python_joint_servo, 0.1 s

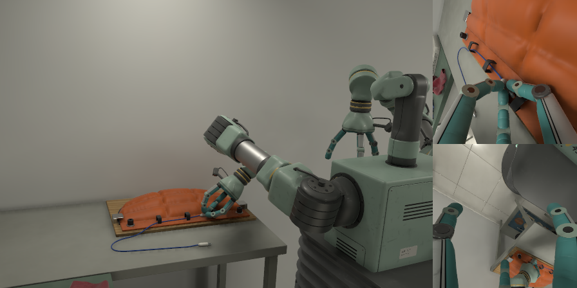R joints 112 27 -62 124 -103 137 146, 296 -106 257, 0 0 -100, 0 100 0, 142, tips 0 -82 147, 71 41 147, -71 41 147. L joints 106 14 -129 85 -136 123 -11, 552 260 37, 4 73 -68, 85 -39 -36, 6, tips 0 12 146, 9 -5 144, -8 -8 145. Torso joints 209. Base. Camera -678 777 607, 89 -39 -24, -40 -92 3
right.servo_j([1.957, 0.477, -1.087, 2.160, -1.796, 2.395, 2.545])
right.gripper.move(0.142)
right.move_thumb(0.000, -0.082, 0.147)
right.move_index(0.071, 0.041, 0.147)
right.move_middle(-0.071, 0.041, 0.147)
left.servo_j([1.856, 0.242, -2.250, 1.491, -2.367, 2.151, -0.190])
left.gripper.move(0.006)
left.move_thumb(0.000, 0.012, 0.146)
left.move_index(0.009, -0.005, 0.144)
left.move_middle(-0.008, -0.008, 0.145)
torso.move(0.209)
base.move(0.000, 0.000, 0.000)

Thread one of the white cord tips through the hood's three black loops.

left.servo_j([1.854, 0.236, -2.245, 1.490, -2.363, 2.153, -0.189])
left.gripper.move(0.009)
left.move_thumb(0.000, 0.014, 0.146)
left.move_index(0.013, -0.007, 0.145)
left.move_middle(-0.012, -0.007, 0.146)
